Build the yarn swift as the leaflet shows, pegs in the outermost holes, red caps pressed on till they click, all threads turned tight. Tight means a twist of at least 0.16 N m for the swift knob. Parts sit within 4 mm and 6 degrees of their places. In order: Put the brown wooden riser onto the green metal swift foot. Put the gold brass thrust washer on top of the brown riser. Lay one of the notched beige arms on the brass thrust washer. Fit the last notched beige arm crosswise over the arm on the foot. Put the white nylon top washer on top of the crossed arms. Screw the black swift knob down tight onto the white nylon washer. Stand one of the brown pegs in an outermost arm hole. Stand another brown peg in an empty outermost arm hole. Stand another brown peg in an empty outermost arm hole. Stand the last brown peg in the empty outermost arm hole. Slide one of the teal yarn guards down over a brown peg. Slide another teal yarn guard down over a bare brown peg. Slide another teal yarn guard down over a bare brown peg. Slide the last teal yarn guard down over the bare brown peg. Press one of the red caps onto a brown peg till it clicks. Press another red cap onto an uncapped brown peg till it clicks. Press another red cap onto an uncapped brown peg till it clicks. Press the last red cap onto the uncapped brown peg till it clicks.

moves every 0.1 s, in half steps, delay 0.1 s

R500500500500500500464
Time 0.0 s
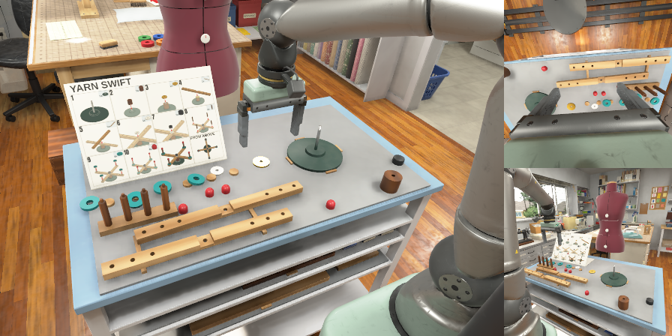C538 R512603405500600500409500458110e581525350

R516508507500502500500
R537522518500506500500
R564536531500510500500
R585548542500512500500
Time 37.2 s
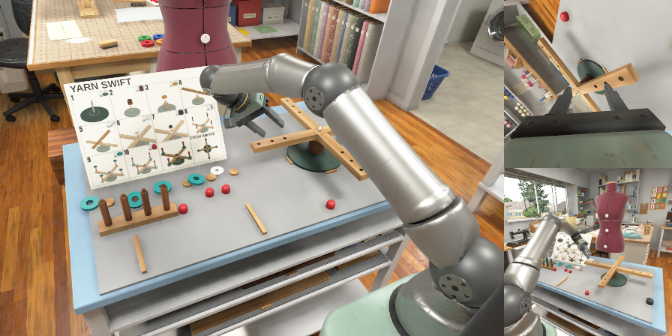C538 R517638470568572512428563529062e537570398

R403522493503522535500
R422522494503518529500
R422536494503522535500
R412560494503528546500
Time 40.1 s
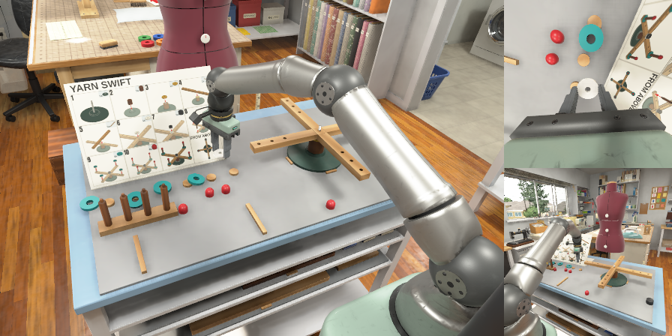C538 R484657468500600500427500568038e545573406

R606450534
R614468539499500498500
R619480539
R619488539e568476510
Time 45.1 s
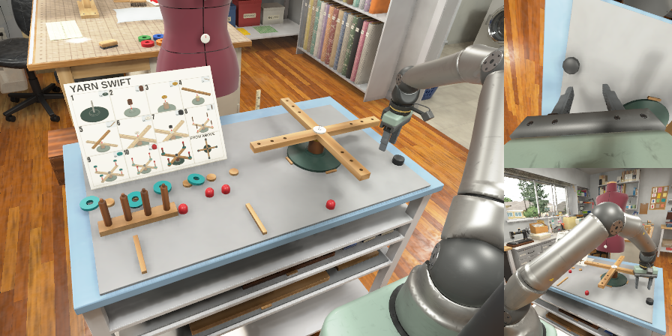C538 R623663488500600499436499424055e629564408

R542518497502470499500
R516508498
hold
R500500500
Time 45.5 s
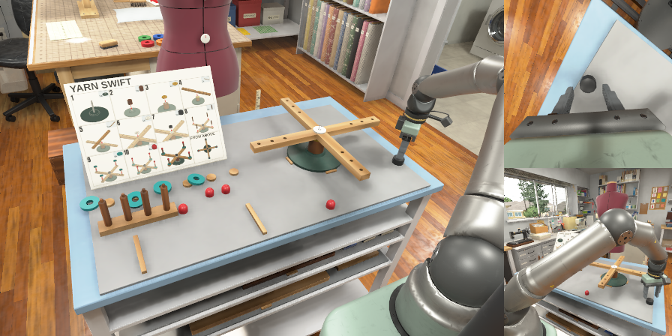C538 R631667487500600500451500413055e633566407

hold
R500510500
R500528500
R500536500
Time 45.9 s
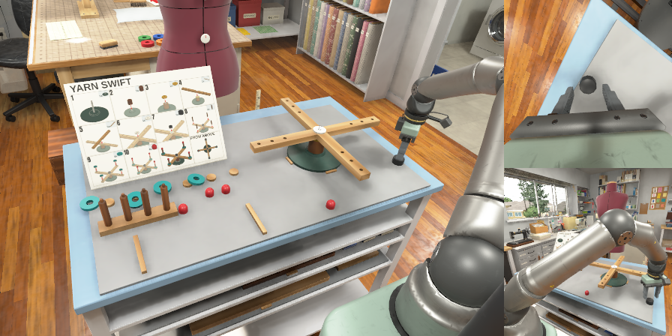C538 R631668487500600500450500413055e633566407

R498532501
R498522501
R500516500
R500510500500500500460
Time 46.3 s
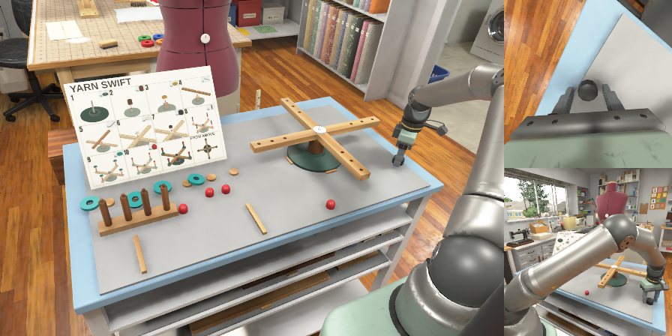C538 R631675487500600500450500413055e633569409

R500504500500500500460
R501500502500500500460
R502500499500502500490
R500488500500498500490
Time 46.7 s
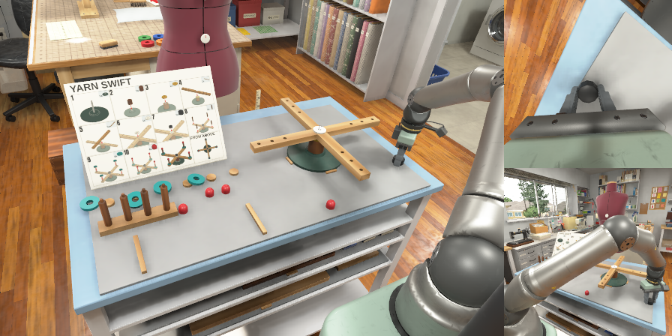C538 R631676487500600500450500413036e633570410

R498468501500490500490
R484452502500474500500
R457450504500456500500
R435452504500444500500
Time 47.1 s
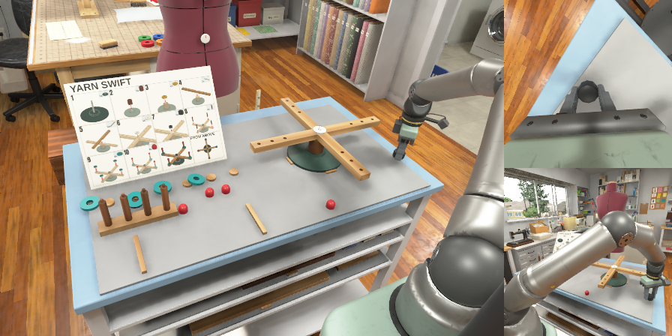C538 R628668487500600500463500407036e633567408

R423456507500442500500
R426462508500444500500
R432468507500450500500e484496504
R429468506500450500500e485498506
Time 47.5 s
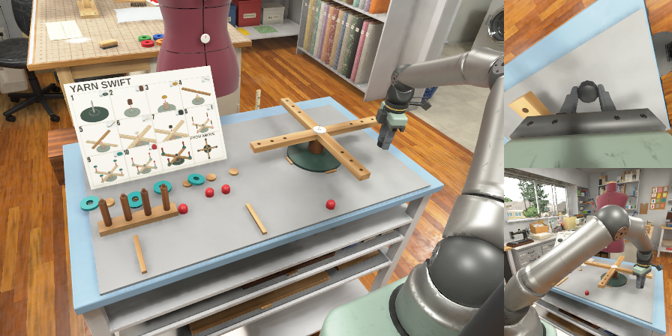C538 R612659489500600500506500400036e628563408

R417462507500440500500
R405456509500434500500
R402456508500432500500
R410460507500436500500
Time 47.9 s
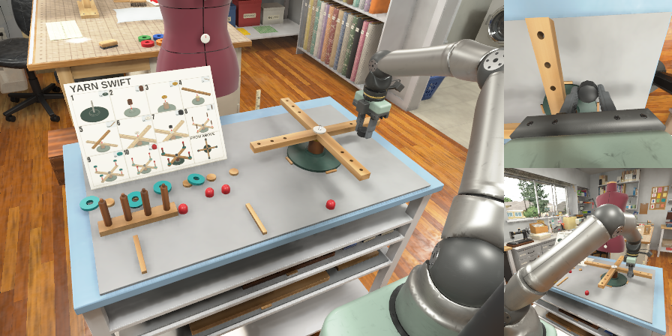C538 R593650491500600500551500414036e623563409

R421464507500444500500
R428468507500448500500
R430470508500448500500
R429478506500444500500
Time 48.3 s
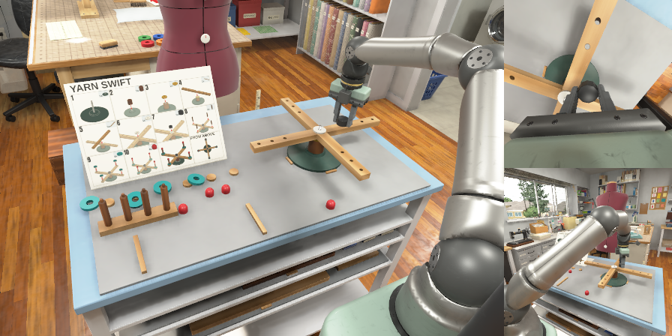C538 R575642492501600500583500444036e616564413

R431490505500438500500e475524523
R444506505500440500500
R465524505500450500500
R484524502500468500500
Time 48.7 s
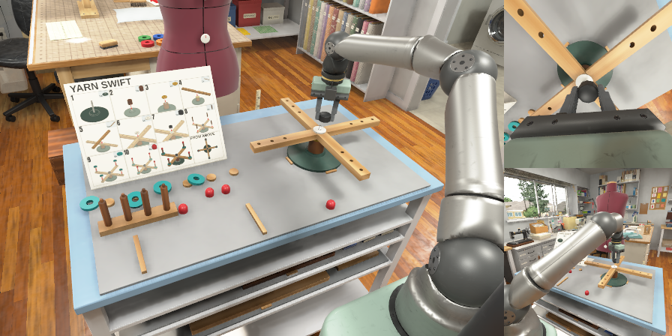C538 R562641494501600500599499486036e610568417

R496512500
R500502500501498502500
hold
R500500500
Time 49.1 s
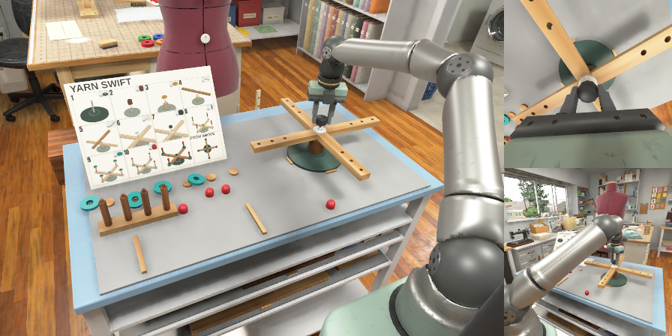C538 R561644494500600501600500496036e610570419

R500500500500490500500
R500502500500474500500
R500506500498462501500
R499506498498454501500
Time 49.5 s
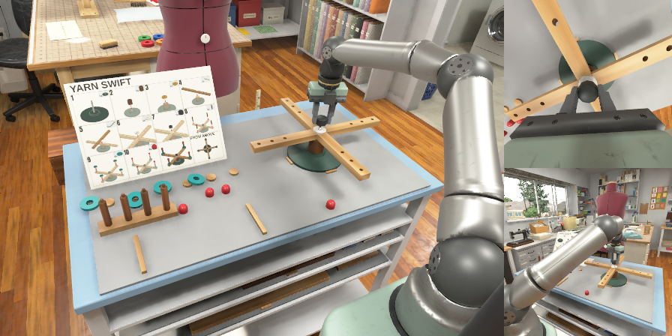C538 R561644494500600500600500510036e610571419

R502508499500460500500
R502512499500476500500
R500516500500490500500
R500516500
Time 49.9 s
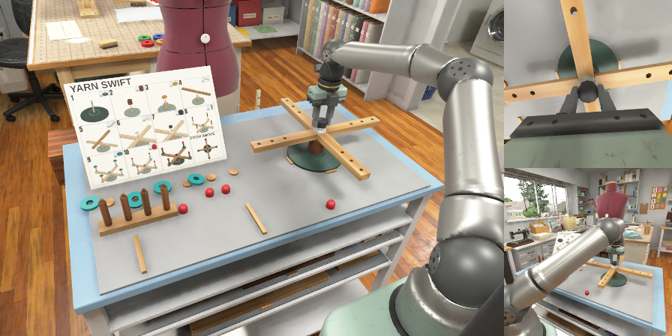C538 R561646494500600500594501534036e611573420

R500512500
hold
R500502500500526500500
R500504500500574500500e490490497
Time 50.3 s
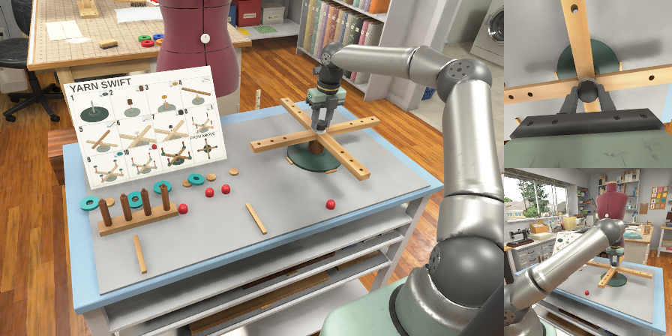C538 R560648494500600500595500532036e611574420

R500504500500604500500
R500504500500612500500
R500504500500616500500
R500504500498616501500e481486495
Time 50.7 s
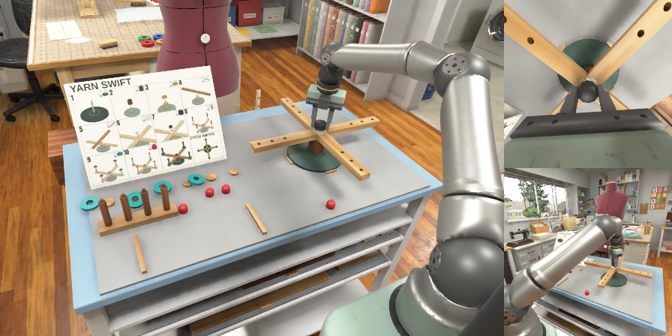C538 R560648494500600500590500456036e608570419

R500504500498616501500
R500504500500616500500
R500504500499616498500
R502504499500616500500e478486494
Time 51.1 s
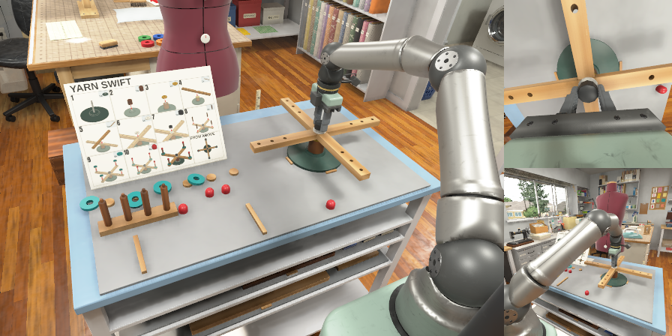C538 R560648494499600500523500403036e603566417

R502504499500614500500
R502504499499614498500
R502504499499616498500
R502504499500616500500
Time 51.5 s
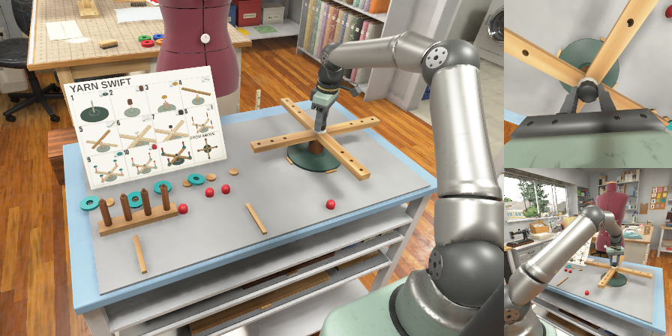C538 R560648494500600500440500420036e598563415

R502504499500616500500e476492494
R502504499498616501500
R502504499498616501500
R502504499500614500500
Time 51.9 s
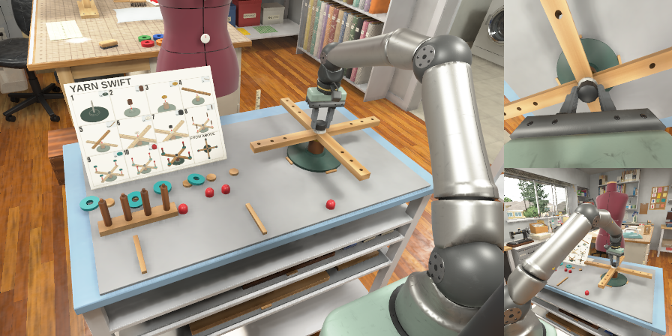C538 R560648494500600500400500495036e592561414

R502504499500616500500
R502504499500616500500
R502504499500616500500e477496496
R500504500500616500500
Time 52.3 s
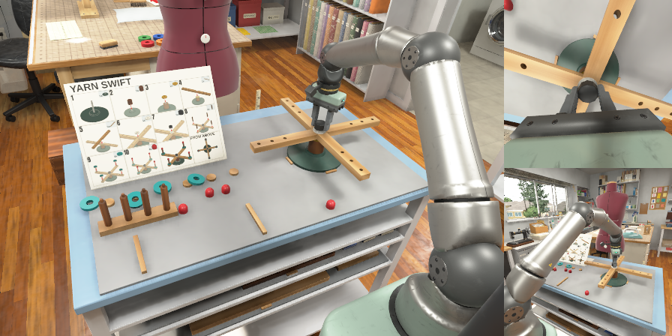C538 R561648494500600500432500574036e585559412

R500504500500616500500
R500504500500614500500
R502504499500614500500
R500504500500616500500
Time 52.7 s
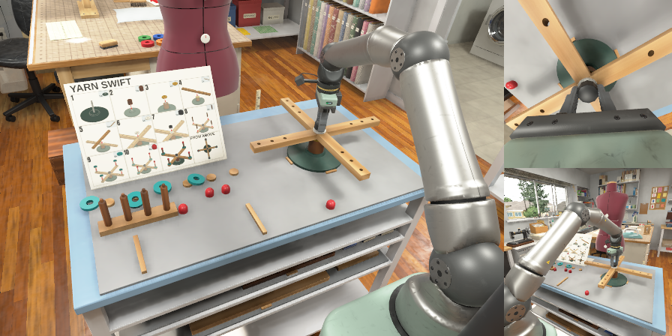C538 R561648494500600500514500599036e579558411

R500504500500616500500
R500504500500616500500e477502496
R500504500500590500500
R500504500500542500500
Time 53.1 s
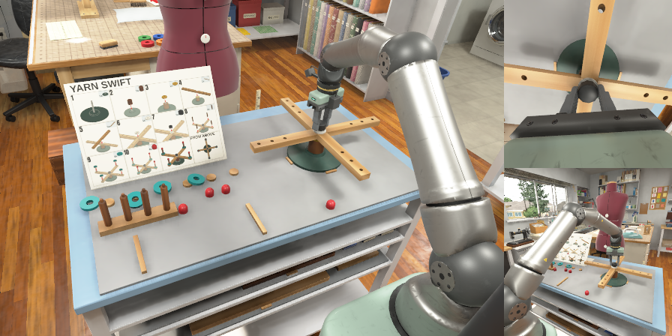C538 R561648494500600500584500555036e573559410

hold
R500502500500502500500
hold
hold
R500504500500500500511
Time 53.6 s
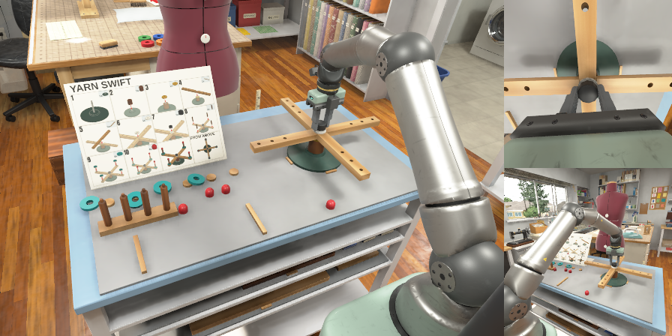C538 R561648494500600500589500546036e572559409

hold
hold
hold
R500498500500474500500
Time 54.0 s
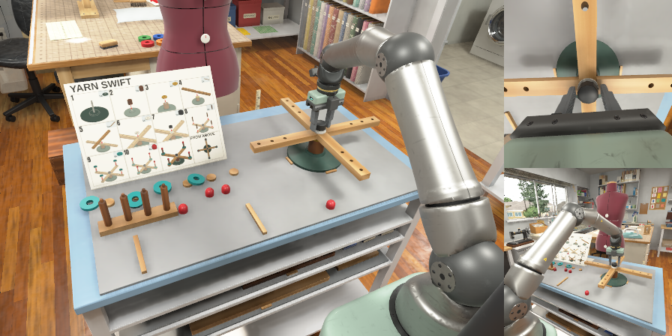C538 R561649493500600500589500546047e572559409

R501498502500426500500
R501500502500394500500
R500500500500384500500
R499500498500382500500
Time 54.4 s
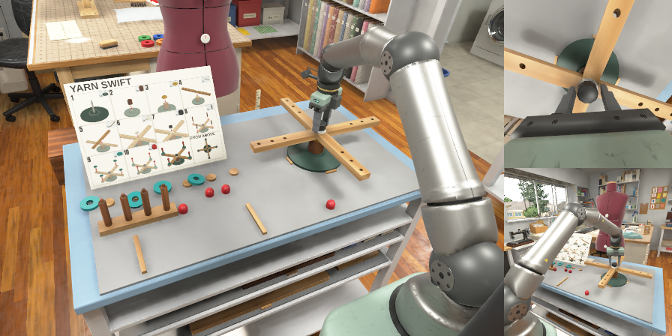C538 R561649494500600500557500582047e575559410

R500500500500384500500
R500500500500384500500e535502508
R500500500500384500500
R502498499500384500500
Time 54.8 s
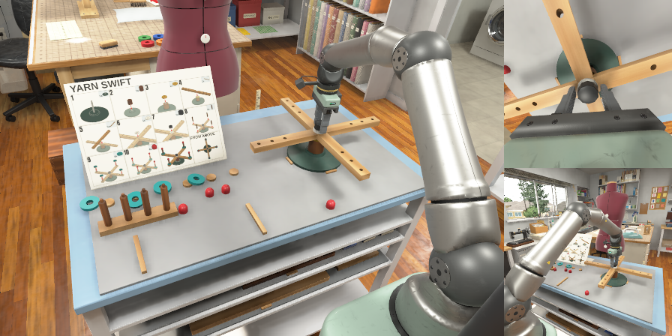C538 R560649494500600500471500596047e581558411

R500500500500382500500
R500500500498384501500
R500500500498384501500
R500500500500384500500
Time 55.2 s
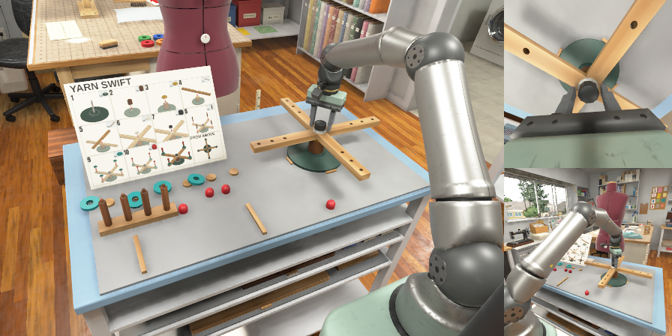C538 R561649494500600500404500527047e589560413

R500500500500384500500e532510509
R500502500500384500500
R500500500500384500500
R499500498500384500500
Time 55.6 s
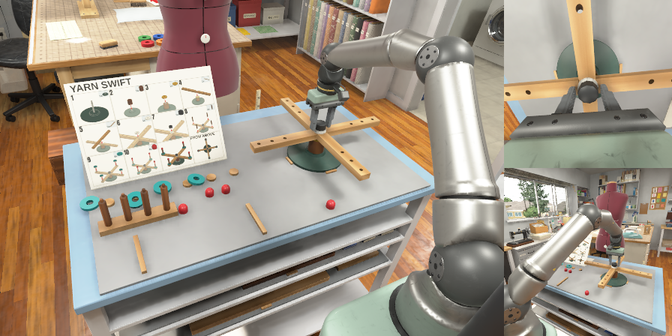C538 R561649494500600500413500450047e594561415

R500500500500382500500
R501500502500382500500e532518509
R500500500500384500500
R502500499500384500500
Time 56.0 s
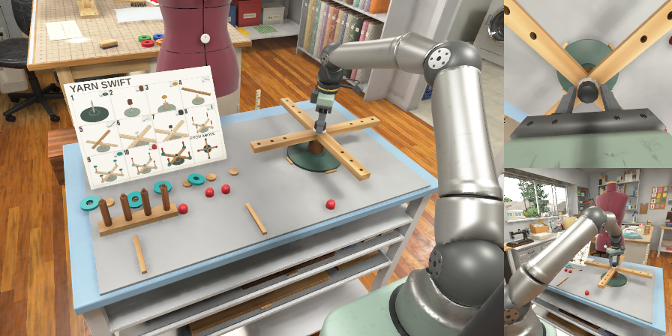C538 R561649494500600500497500400047e602565417

R500500500500384500500
R500500500500412500460
R500500500500458500460
R499500498500490500490
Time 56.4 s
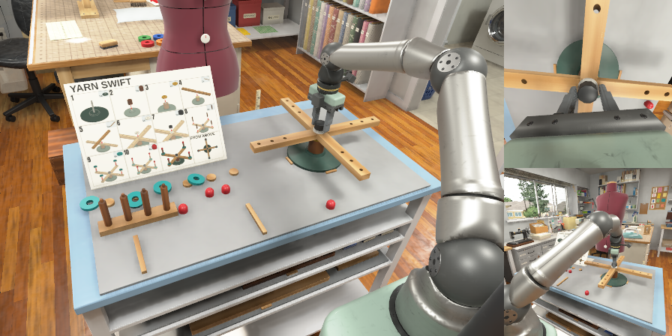C538 R561648494500600500562500421037e605568418

R499500498500500500490
R499502498500528500490
R499502498500576500500e490492495
R499502498500608500500
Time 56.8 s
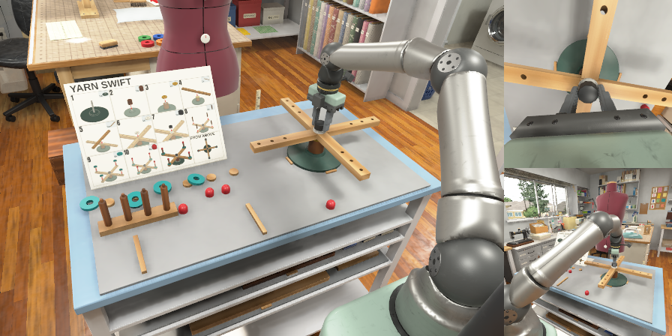C538 R561648494500600500559500419036e605567418

R500502500500616500500
R500502500500618500500
R500502500500618500500
R500502500500616500500
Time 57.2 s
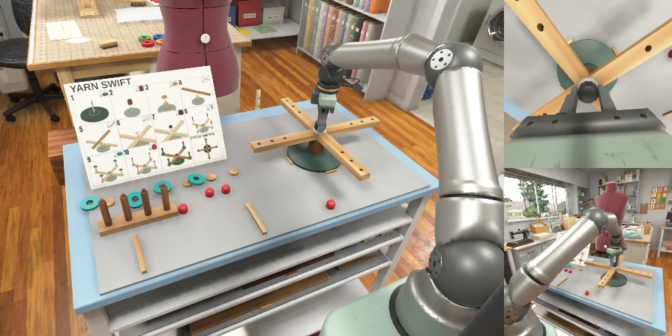C538 R561649494500600500477500403036e600564416

R500502500500616500500e478488494
R500502500500618500500
R500502500500618500500
R501502502500616500500
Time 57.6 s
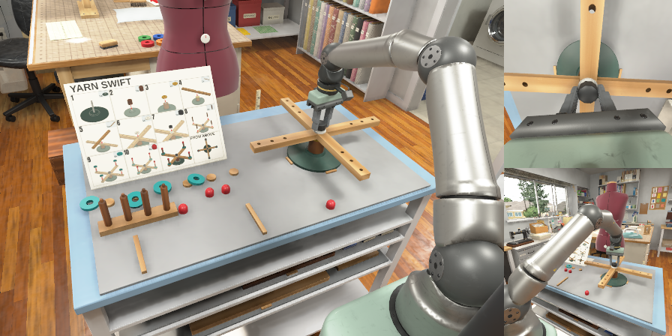C538 R561649493500600500410500457036e594561414

R501502502500616500500
R501502502500616500500
R501502502500616500500e476496494
R503502501500616500500
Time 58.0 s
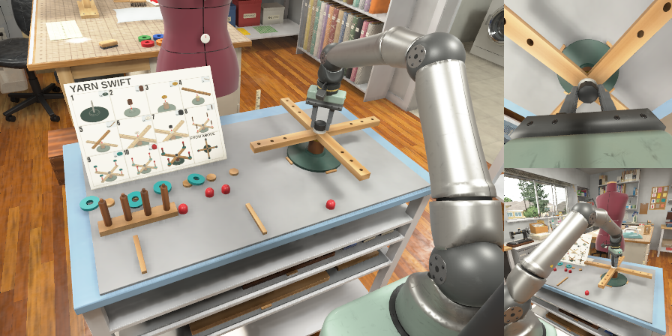C538 R560649493500600500410500544036e587559412

R503502501500618500500
R503502501500618500500
R503502501500616500500
R502502499500616500500
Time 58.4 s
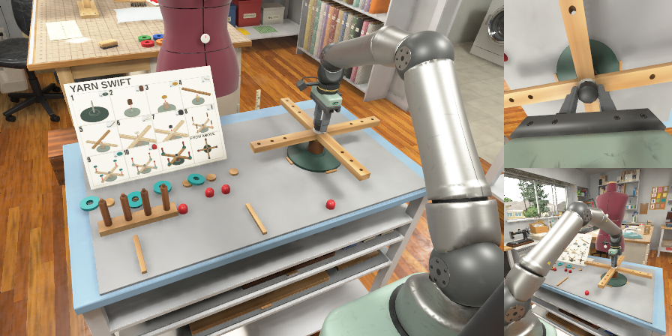C538 R560649494500600500479500598036e581558411

R502502499500618500500e477502496
R502502499499618498500
R502502499500616500500
R502502499500588500500
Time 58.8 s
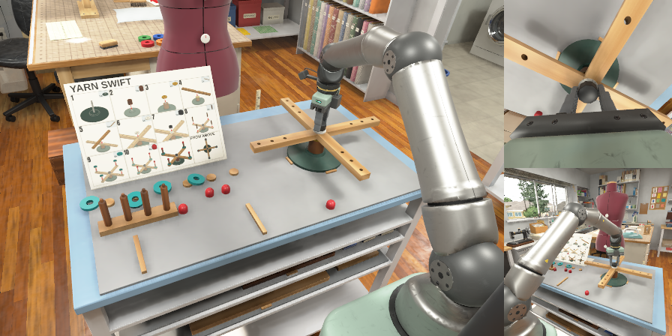C538 R560649494500600500564500577036e574559410

R502502499497542499500
hold
hold
R502502499500500500510
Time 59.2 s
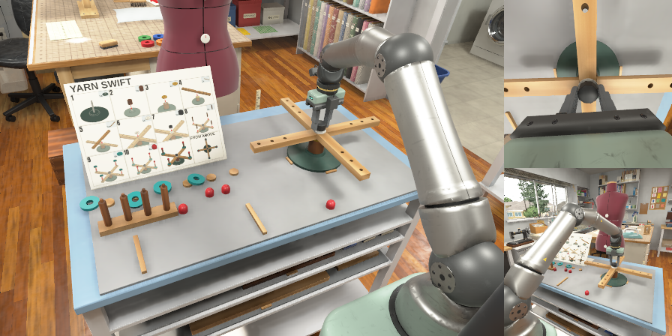C538 R560649494500600500589500546036e571559409

hold
hold
hold
R499498498500492500500
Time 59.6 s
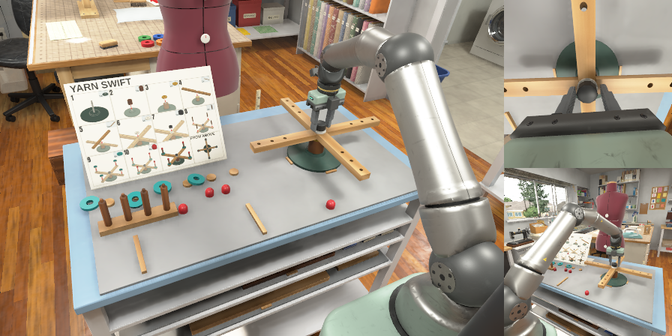C538 R561649494500600500589500545046e571559409

R499500498500450500500
R500500500500406500500
R501500502500386500500
R500498500500382500500e533498508
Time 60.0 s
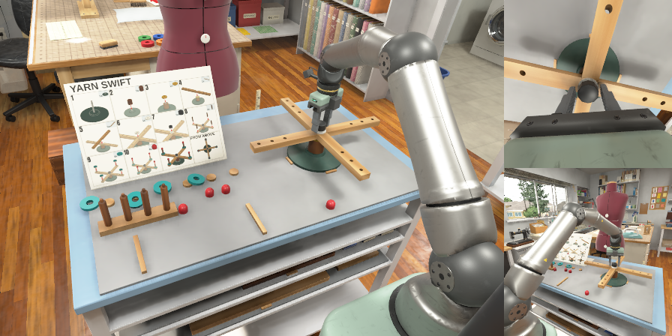C538 R561649493500600500566500575046e574559410

R500500500500384500500
R500500500500384500500
R500500500500384500500
R500500500500384500500
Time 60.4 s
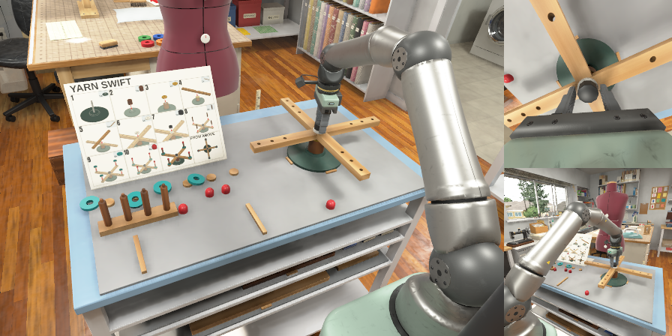C538 R561649494500600500482500598046e581558411

R500500500500384500500
R500500500500384500500e534508510
R500500500500382500500
R500502500500384500500
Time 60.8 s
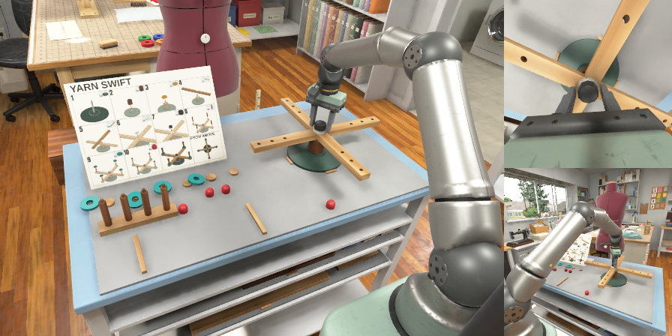C538 R561649494500600501412500547046e587559412

R499502498499384498500
R500500500499384498500
R500500500500384500500
R500500500500384500500e534514510
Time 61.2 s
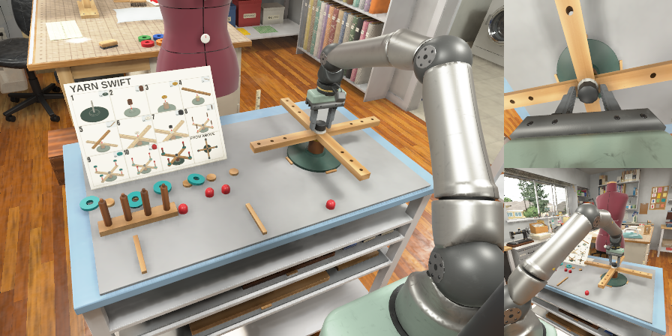C538 R561649493500600500408500460046e593561414

R500500500500382500500
R501500502500382500500
R500500500500384500500
R500500500500384500500
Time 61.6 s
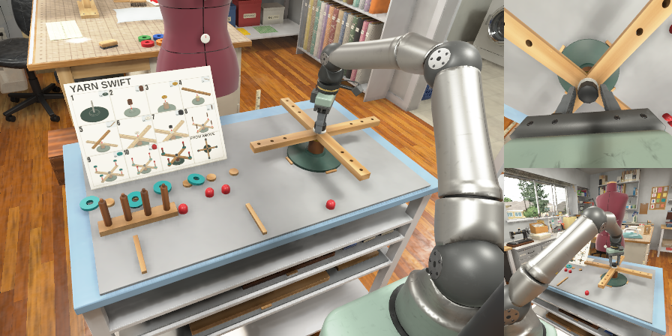C538 R561649494500600500474500403046e600564416

R500500500500384500500
R500502500500392500460e526520511
R500500500500434500460
R502500499500478500463
